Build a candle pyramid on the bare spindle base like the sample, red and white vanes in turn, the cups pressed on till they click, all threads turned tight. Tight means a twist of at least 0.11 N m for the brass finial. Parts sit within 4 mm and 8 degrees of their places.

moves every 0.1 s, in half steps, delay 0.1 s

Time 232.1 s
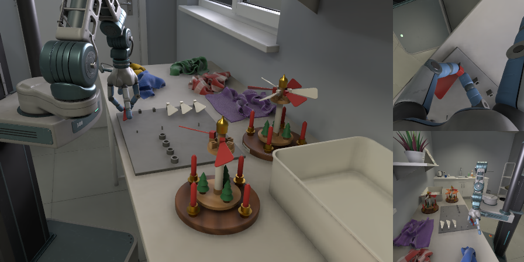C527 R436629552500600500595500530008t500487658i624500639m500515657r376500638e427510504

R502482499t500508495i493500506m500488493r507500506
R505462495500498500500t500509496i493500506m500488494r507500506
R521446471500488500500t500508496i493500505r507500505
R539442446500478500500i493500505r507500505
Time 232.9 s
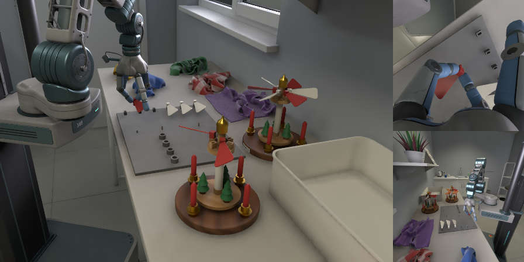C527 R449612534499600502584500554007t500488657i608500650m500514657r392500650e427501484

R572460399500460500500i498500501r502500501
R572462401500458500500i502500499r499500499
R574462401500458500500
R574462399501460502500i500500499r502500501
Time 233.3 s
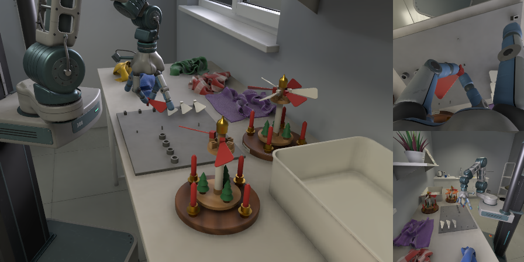C527 R465603512498600504563499577007t500488657i606500652m500514657r394500652e425498468

R574462399499460502500i501500499r504500502
R574462399498458501500i500500499
R574464399498458501500i496500502r503500502
R574464399501458502500i494500503r503500502
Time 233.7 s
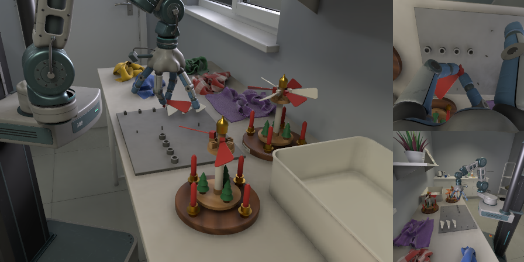C527 R481595490495600503537499593007t500488657i607500651m500514657r397500654e424498461

R574464401501458502500i493500504
R574464399498460501500i494500503r500500499
R572464399498460501500
R574464399499458502500i497500501r500500499
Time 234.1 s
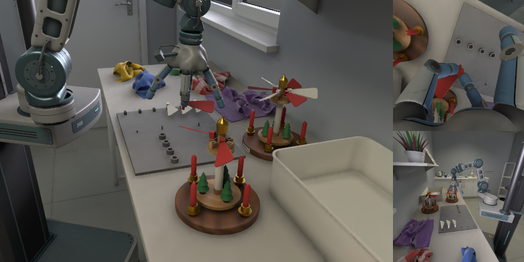C527 R496587467493600502507498600007t500488657i599500655m500514657r399500655e431500457

R574466399499458502500r504500502
R572468401498460501500
R563474412498464501500
R553482423498470501500
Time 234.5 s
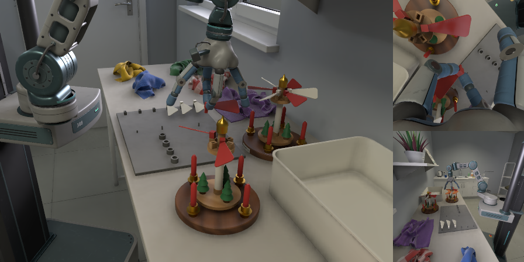C527 R512579443490600500473498596007t500488657i597500656m500514657r402500656e447507451

R546488433498474501500
R534496449498480501500
R522504467496486501500
R517508470496490499500
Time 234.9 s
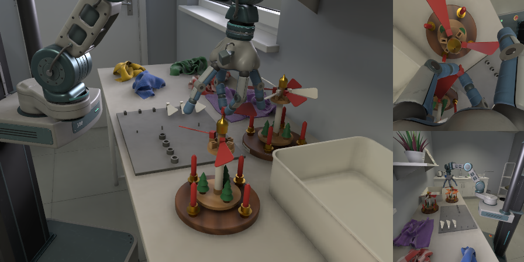C527 R519577431490599499460497592007t500488657i597500656m500514657r403500656e457510453

R515510471496490499500e542506530
R511516472498492501500e532506526
R508522485498494501500e513504509
R504520491e499500496
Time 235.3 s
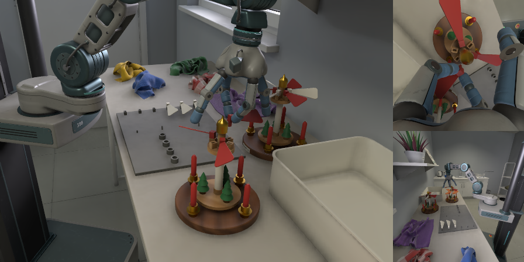C527 R522580425490599497454498589007t500488657i597500656m500514657r403500656e466512458

R500510494
hold
hold
hold
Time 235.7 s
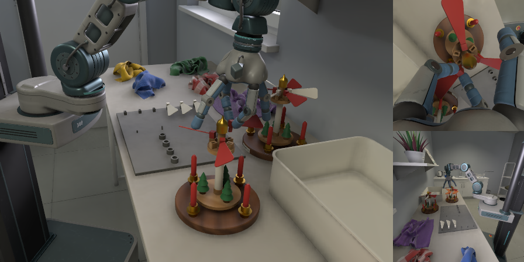C527 R522581424490599497453498588007t500488657i597500656m500514657r403500656e465511457

R497510497500498500500
R495520495502498499500
R497518497
R502510501
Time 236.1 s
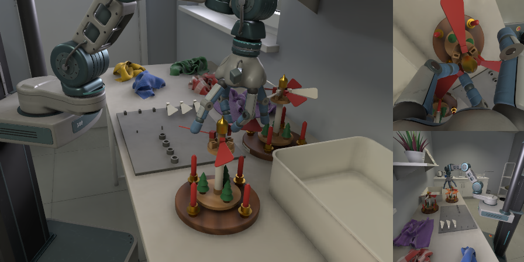C527 R521584423490600497453498588007t500488657i597500656m500514657r403500656e464511456

R505508503
R504508501501500498500
R499506496504500493500
R495506497506500490500
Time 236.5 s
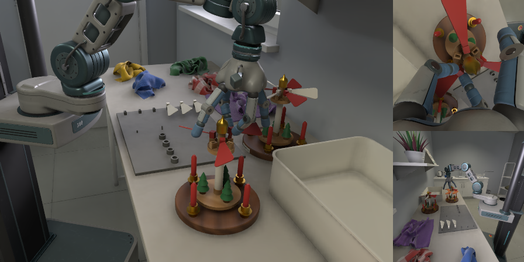C527 R522586423492600498453498588007t500488657i597500656m500514657r403500656e464511456

R494510500506500490500
R496514499504500493500
R499510498
hold
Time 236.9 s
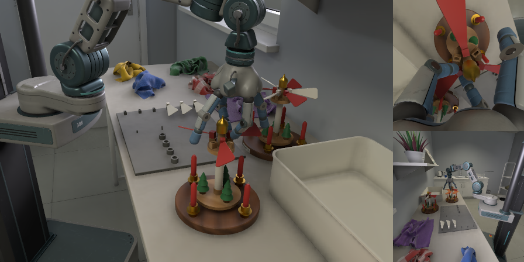C527 R521588423498600501452498588007t500488657i597500656m500514657r403500656e459508453

hold
hold
R500500500t500505497m500491495
Rt500502499m500497498
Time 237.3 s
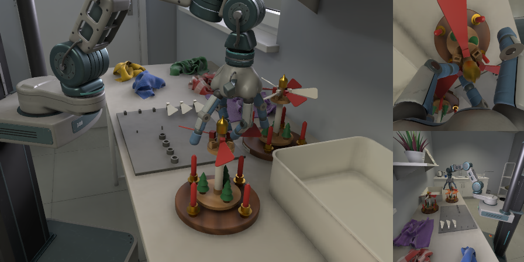C527 R521588423498600501453498588007t500488657i597500656m500514657r403500656e459508453

Rt500499500m500501500
Rt500497500m500503500
Rt500496500m500504500
Rm500503500
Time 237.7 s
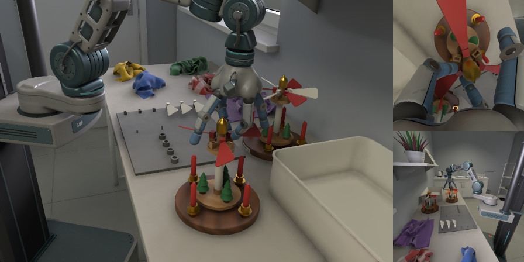C527 R521588423498600501453498588013t500485657i597500656m500517657r403500656e459508453

Rt500497500i509500495m500501500r491500495
R500496500t500496500i515500492m500502500r485500492
R503480503i519500488r485500491
R507464510500502500500i516500489r486500490
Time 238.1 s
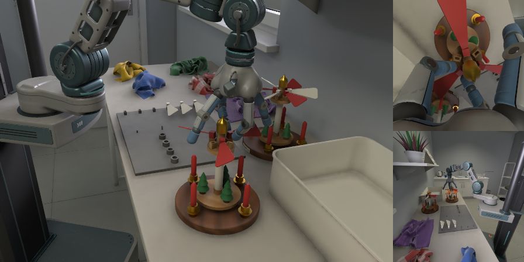C527 R522586423498600501453498588020t500481657i610500649m500519657r391500650e459508454

R503462534500508500500t500499500i511500491r489500491
R494470562500516500500i507500494r489500492
R484486592500526500500i504500497
R473504611500534500500
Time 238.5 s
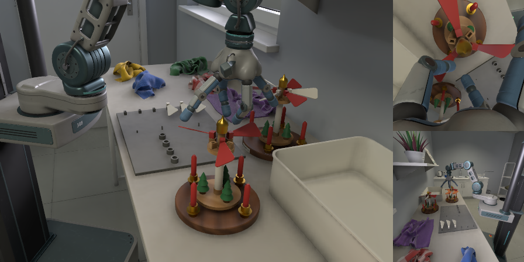C527 R521580433498600501461498592021t500480657i621500640m500520657r379500640e457506458

R465518620500540500500i502500499r498500498
R459526621500544500500i502500499r499500499
R458532619500544500500
R458534619500544500500
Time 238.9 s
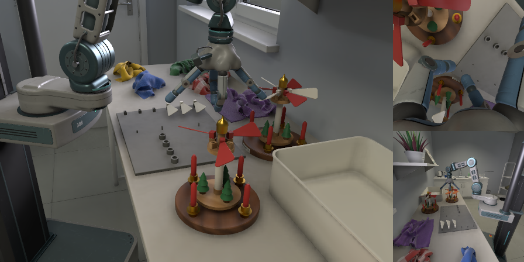C527 R512586462500600501494499600021t500480657i624500638m500520657r376500638e446498476

R458532619501544502500
R458532619501544502500
R458534618502544499500
R458534619502544499500
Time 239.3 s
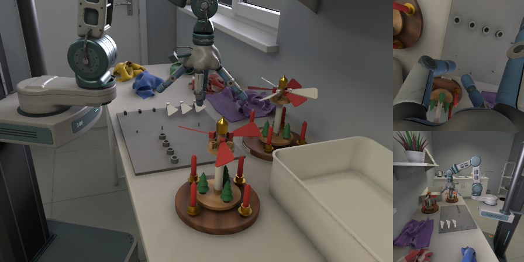C527 R503593488500600501528499596021t500480657i624500638m500520657r376500638e438496488

R458532619500544500500
R458534619501544502500
R458534619501544502500
R458534618500544500500
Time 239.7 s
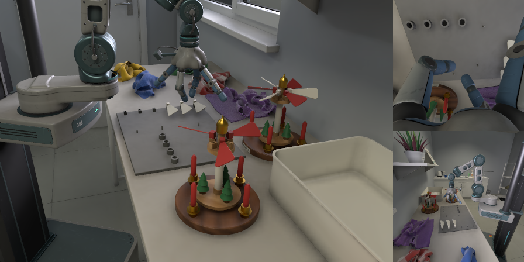C527 R495600511500600500554500584021t500480657i624500638m500520657r376500638e435496498

R458534619500544500500
R458534619500544500500
R460534617502544499500
R460536617502544499500
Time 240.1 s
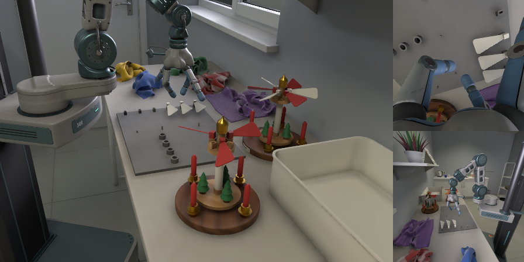C527 R485608540500600500581500558021t500480657i624500638m500520657r376500638e435497516

R461538615502542501500
R463544606501538502500
R474548578500528500500
R484546546502518499500
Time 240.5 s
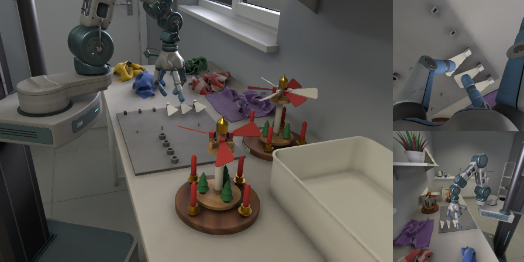C527 R477618562500600499594501534021t500480657i624500638m500520657r376500638e438501532

R493528519
R499508504502502499500
R500500500
hold
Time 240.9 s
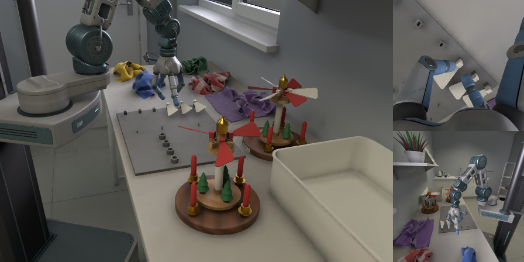C527 R476621565500600500595500530021t500480657i624500638m500520657r376500638e440502535

hold
hold
hold
R501498498
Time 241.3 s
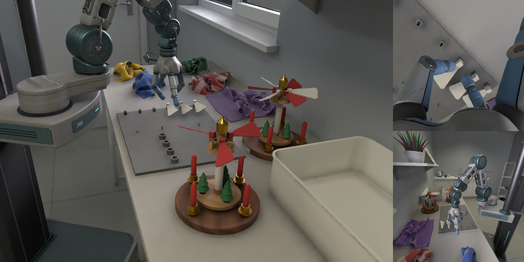C527 R476622565500600500595500531021t500480657i624500638m500520657r376500638e440502535

hold
R499500498
hold
hold
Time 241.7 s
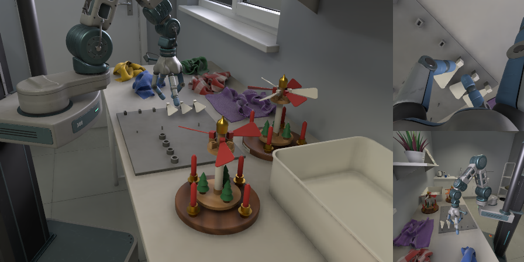C527 R477621565500600500595500531021t500480657i624500638m500520657r376500638e440502535

R499516498
R499532498
R500536500
R498526501
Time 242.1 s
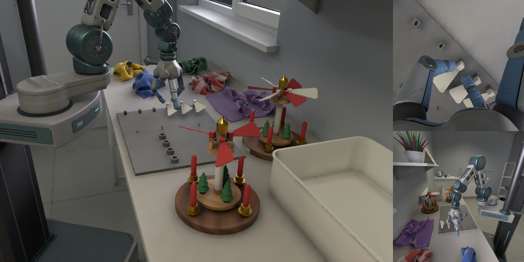C527 R477627564500600500595500531021t500480657i624500638m500520657r376500638e443504537

R498514501
R500504500
hold
hold
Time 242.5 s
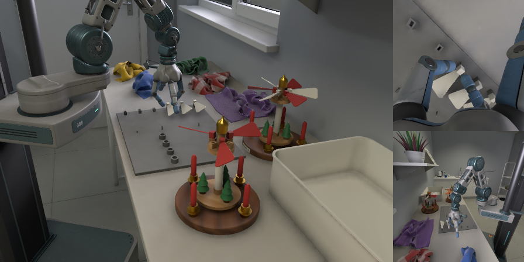C527 R476629565500600500595500531021t500480657i624500638m500520657r376500638e444505538

Rt500505500m500496500
R500502500
Rt500505500m500496500
Rt500505500m500496500
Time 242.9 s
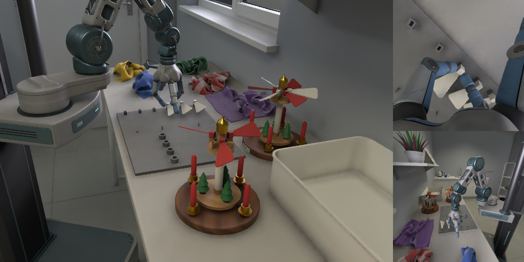C527 R476629564500600500595500531014t500484657i624500638m500517657r376500638e444505538

Rt500505500m500496500
Rt500505500m500495500
Rt500502498m500497498r501500501
Rt500504496i497500502m500492495r503500503
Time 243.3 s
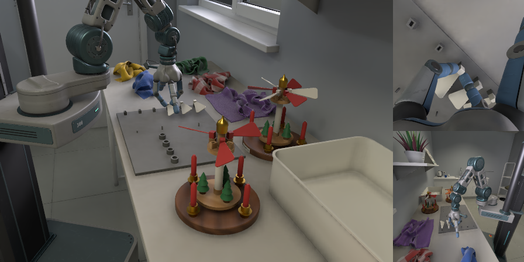C527 R476629564500600500595500531009t500487658i624500638m500515658r376500638e444505538

R499498498t500507495i493500506m500488493r507500506
R499482498r507500506
R502462493500502500500i493500505r507500505
R507446467502510499500i493500505r507500505
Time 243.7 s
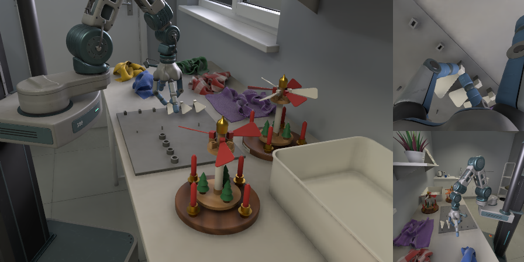C527 R476625564500600500595500530007t500488657i617500644m500514657r383500644e442503536

R514440438502518499500i493500505r507500505e461474442
R521442409504526501500i493500505r507500505
R522448392505530503500i493500505r507500505
R525454381505532503500i493500504r507500504
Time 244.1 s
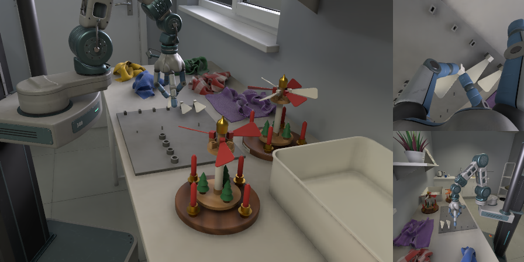C527 R480612546500600503599500513007t500488657i609500650m500514657r392500650e433498521

R527456380504534501500i493500504r506500504
R525458381504534501500i493500504
R523458380506534500500i493500504r504500502
R523458380506534500500r501500500
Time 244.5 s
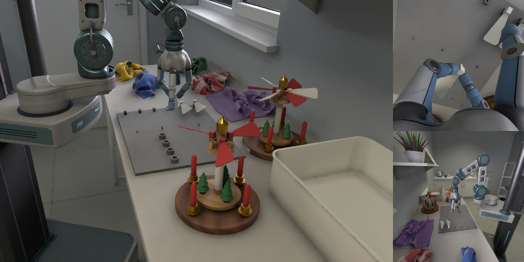C527 R486603520501600508599500487007t500488657i601500655m500514657r397500654e427496507

R523456382504534499500
R523456382504534499500i499500500r501500500
R521456380504532499500r503500501
R519456381506532498500i499500500r504500502
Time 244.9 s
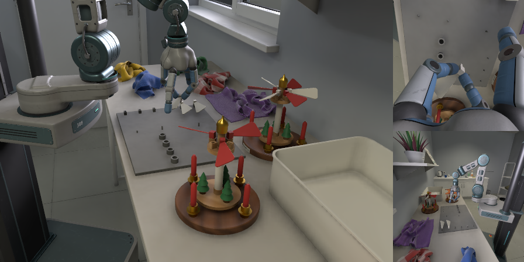C527 R490594498504599511594500465007t500488657i598500656m500514657r399500654e424496501

R519458381506534498500
R519458381503534497500
R519458381503534497500
R517458381505532496500
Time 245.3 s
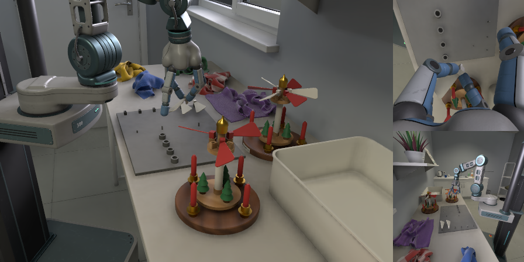C527 R495584468510599513580500440007t500488657i597500656m500514657r402500656e428496490

R516460379505532496500
R518462377503530497500
R522468378503530495500
R527478379503528495500
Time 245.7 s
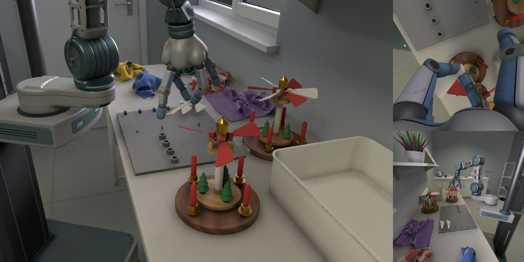C527 R499575442516598514564500423007t500488657i597500656m500514657r402500656e435497475

R529490380503526495500
R533508395503522495500
R533524416501516496500
R525530449499510498500
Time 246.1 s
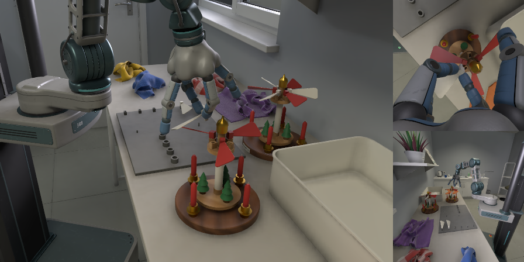C527 R506577419520597513551501414007t500488657i597500656m500514657r402500656e443501457

R514528477
R507518494498502499500
hold
hold
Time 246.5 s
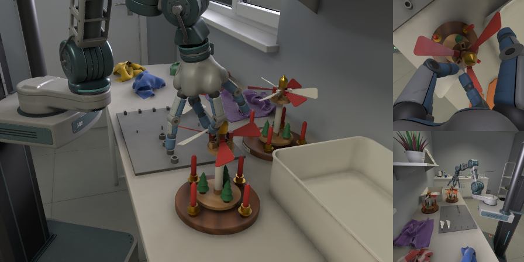C527 R508581416521597512549500413007t500488657i597500656m500514657r402500656e445502454

hold
hold
hold
R501500502
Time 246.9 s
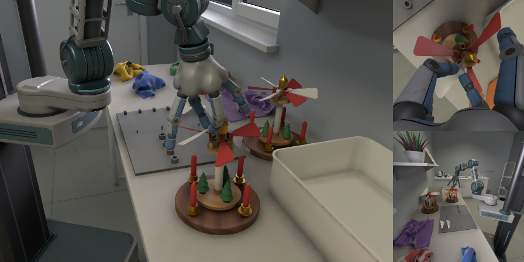C527 R508581416521597512549500413007t500488657i597500656m500514657r402500656e444502455

hold
R501500502
hold
hold
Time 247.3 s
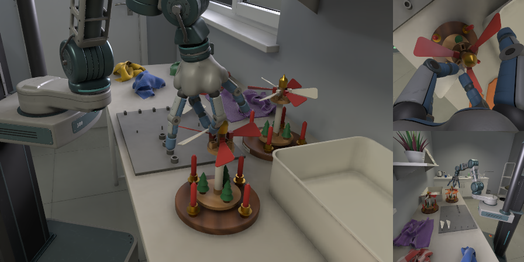C527 R508581416521597512549500413007t500488657i597500656m500514657r402500656e444502455

R503512503
R505522505498500499500
R501520504
R496510501
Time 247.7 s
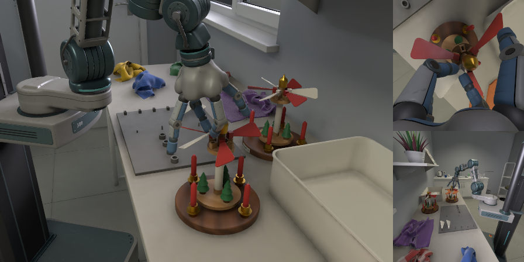C527 R508584417521597511549499413007t500488657i597500656m500514657r402500656e445502456

R493506496
R495506497497500505500
R502506501492500515500
R510506506486500525500
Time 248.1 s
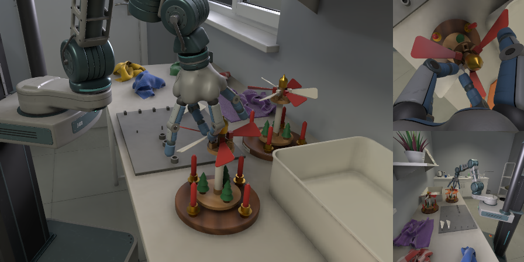C527 R507585416519598509549499413007t500488657i597500656m500514657r402500656e445502457

R514510506486500525500
R512512507489500520500
R505506505493500512500
hold
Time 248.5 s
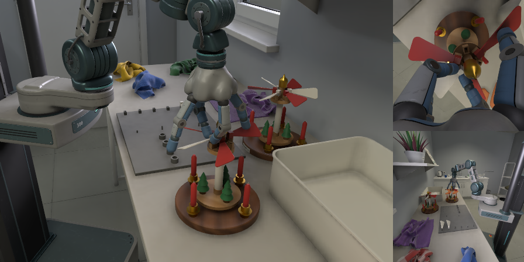C527 R509587417503600501549499413007t500488657i597500656m500514657r402500656e453504460

R500500500
hold
Rt500504498m500491495
Rt500501499m500497498
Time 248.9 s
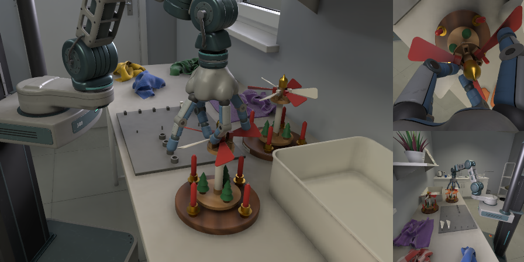C527 R509587417502600500549499413007t500488657i597500656m500514657r402500656e453504461

Rt500499500m500501500
Rt500499500
Rm500501500
hold
